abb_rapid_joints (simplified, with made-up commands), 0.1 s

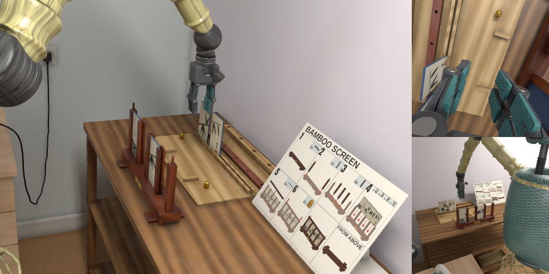R joints 135 1 -23 104 26 -37 95, 710 -430 231, -1 0 -100, -71 70 0, 40. Torso joints 737. Base. Camera -718 -955 849, 85 30 -43, 37 -92 10
MoveAbsJ [135.0,0.7,-23.3,104.0,26.5,-36.7,95.3], v10, fine, tool0;
g_MoveTo 40.0;
Set_torso [736.9];
Set_base [0.0,0.0,0.0];

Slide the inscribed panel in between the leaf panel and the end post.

MoveAbsJ [131.3,1.7,-23.0,96.1,25.2,-39.8,97.4], v400, fine, tool0;
